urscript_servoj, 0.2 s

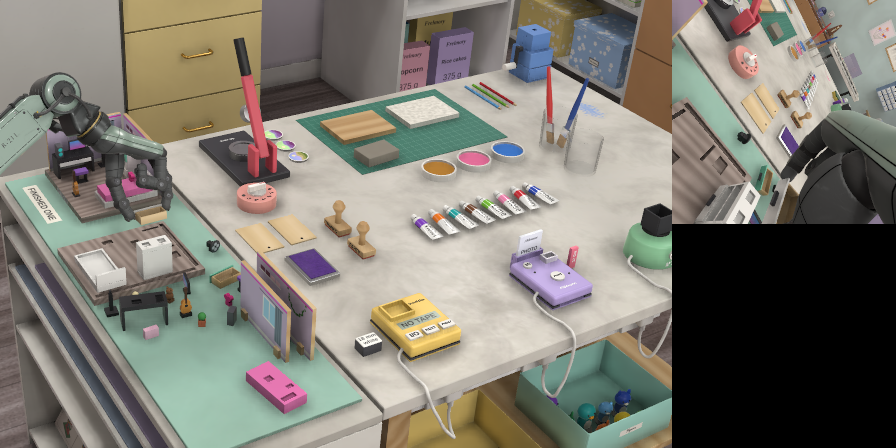R joints -35 0 111 -31 -80 10, 524 174 919, 11 -38 -92, 97 25 2, 33, tips 20 21 148, 20 91 150, 8 54 76, -14 51 67. Torso joints 741. Camera 251 -1519 1951, 30 79 -53, 95 -32 5
servoj([-0.6107, 0.0032, 1.9330, -0.5465, -1.3975, 0.1705])
rq_move(182)
set_thumb([0.020, 0.021, 0.148])
set_index([0.020, 0.091, 0.150])
set_middle([0.008, 0.054, 0.076])
set_ring([-0.014, 0.051, 0.067])
set_torso([0.741])

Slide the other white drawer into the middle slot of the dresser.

servoj([-0.6911, 0.0167, 1.7872, -0.5840, -1.3087, 0.2809])
rq_move(216)
set_thumb([0.020, 0.029, 0.147])
set_index([0.020, 0.085, 0.149])
